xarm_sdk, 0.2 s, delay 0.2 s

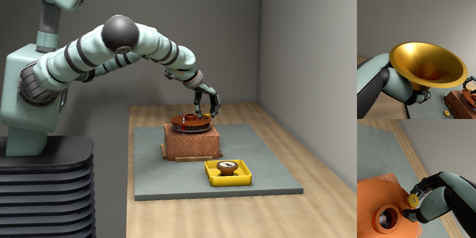R 567 -123 982, 1 0 -100, 92 40 0, 29, tips 13 20 105, 21 61 105, 5 60 105. L 498 303 1079, 0 -95 -31, -100 0 0, 28, tips 13 -19 104, 20 -58 105, 5 -59 105. Base. Camera 349 -1661 1363, 8 97 -25, 100 -9 -1
right.set_servo_cartesian([567.1, -123.4, 981.6, 179.8, 0.4, 113.5])
right.set_gripper_position(301)
right.move_thumb(12.8, 19.6, 104.6)
right.move_index(20.5, 61.4, 105.3)
right.move_middle(5.3, 60.0, 105.3)
left.set_servo_cartesian([498.4, 302.6, 1078.6, -179.3, -72.0, -90.6])
left.set_gripper_position(291)
left.move_thumb(13.0, -18.6, 104.3)
left.move_index(19.9, -58.2, 105.4)
left.move_middle(5.3, -59.5, 105.0)
base.move(0.0, 0.0, 0.0)

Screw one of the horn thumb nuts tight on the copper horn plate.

right.set_servo_cartesian([567.9, -122.5, 981.1, 180.1, 0.1, 103.7])
right.set_gripper_position(152)
right.move_thumb(13.4, 31.7, 101.6)
right.move_index(19.4, 55.7, 103.7)
right.move_middle(5.2, 54.2, 103.1)
left.set_servo_cartesian([498.3, 303.7, 1078.5, -179.4, -72.0, -90.5])
left.set_gripper_position(137)
left.move_thumb(14.6, -30.8, 102.0)
left.move_index(19.1, -52.2, 103.8)
left.move_middle(5.3, -53.4, 102.9)
